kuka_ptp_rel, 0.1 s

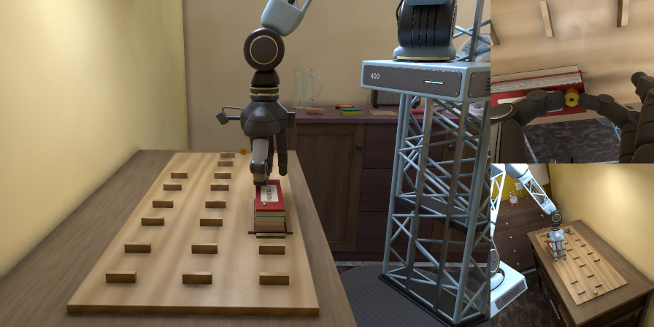R joints -36 45 -30 118 47 29 97, 614 110 72, -1 0 -100, -60 -80 0, 16, tips 0 -21 158, 30 95 176, 0 18 159, -30 95 176. Torso joints 574. Base. Camera 1015 879 367, -40 -87 -28, -91 42 0

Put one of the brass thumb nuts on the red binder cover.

PTP_REL {A1 -1.74, A2 0.84, A3 -2.18, A4 0.03, A5 2.39, A6 1.15, A7 8.56}
GRIP(1.3)
